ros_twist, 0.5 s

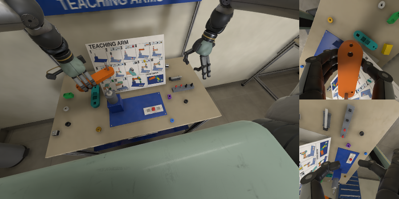R 513 -339 1072, -11 25 -96, -91 -41 0, 40, tips 0 -30 129, 23 103 129, 0 28 131, -23 102 129. L 522 217 1073, 1 -3 -100, 86 50 -1, 50, tips 0 35 144, 23 -33 146, 0 -33 146, -23 -33 147. Base. Camera 121 -15 1487, 49 -11 -86, -22 -98 0

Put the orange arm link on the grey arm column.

right_twist: {linear: {x: 0.000, y: -0.002, z: -0.001}, angular: {x: 0.00, y: 0.00, z: 0.00}}
right_gripper: {position: 0.040}
right_thumb: {thumb_x: 0.000, thumb_y: 0.000, thumb_z: 0.000}
right_index: {index_x: 0.000, index_y: 0.000, index_z: 0.000}
right_middle: {middle_x: 0.000, middle_y: 0.000, middle_z: 0.000}
right_ring: {ring_x: 0.000, ring_y: 0.000, ring_z: 0.000}
left_twist: {linear: {x: 0.037, y: -0.140, z: 0.015}, angular: {x: 0.00, y: -0.01, z: -0.52}}
left_gripper: {position: 0.035}
left_thumb: {thumb_x: 0.000, thumb_y: 0.000, thumb_z: 0.000}
left_index: {index_x: 0.000, index_y: 0.000, index_z: 0.000}
left_middle: {middle_x: 0.000, middle_y: 0.000, middle_z: 0.000}
left_ring: {ring_x: 0.000, ring_y: 0.000, ring_z: 0.000}
cmd_vel: {linear: {x: 0.000, y: 0.000}, angular: {z: 0.000}}
